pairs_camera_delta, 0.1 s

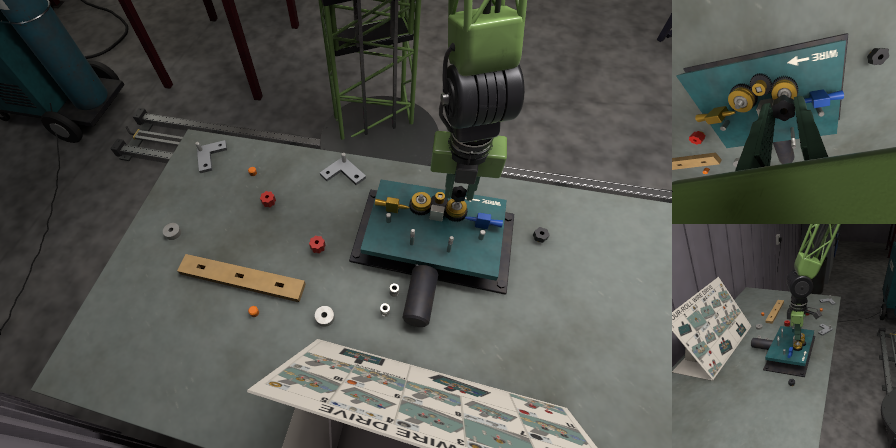R 224 -52 823, 10 53 84, 97 12 -19, 26. Base. Camera 1648, -10 -53 -84

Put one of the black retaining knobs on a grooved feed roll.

position x=+2 y=+6 z=+8 grip=-11 | base forward=+0 left=+0 turn_left=+0.0
